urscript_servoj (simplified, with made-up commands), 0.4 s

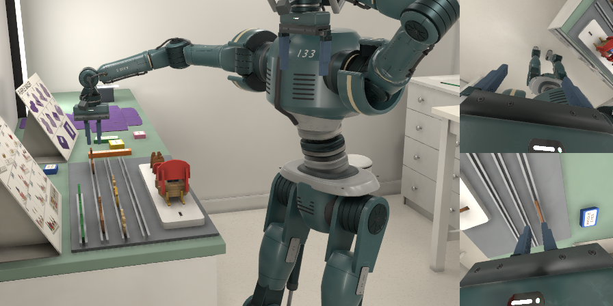R joints 92 86 -107 62 -82 77 -86, 345 -678 115, 0 2 -100, 87 -49 -1, 22. L joints 135 49 -82 126 -40 104 -95, 237 166 431, 0 0 -100, 0 -100 0, 110. Torso joints 479. Base. Camera 1205 1122 620, -60 -75 -27, -78 62 -1
right: servoj([1.6009, 1.5044, -1.8676, 1.0741, -1.4246, 1.3468, -1.5067])
right: rq_move(205)
left: servoj([2.3646, 0.8620, -1.4295, 2.1944, -0.6919, 1.8143, -1.6522])
left: rq_move(0)
set_torso([0.479])
set_base([0.000, 0.000, 0.0000])

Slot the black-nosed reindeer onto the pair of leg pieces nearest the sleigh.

right: servoj([1.5563, 1.4482, -1.8845, 0.9803, -1.3813, 1.3024, -1.6456])
left: servoj([2.3640, 0.8617, -1.4300, 2.1936, -0.6919, 1.8147, -1.6527])
set_base([0.000, 0.000, -0.0001])
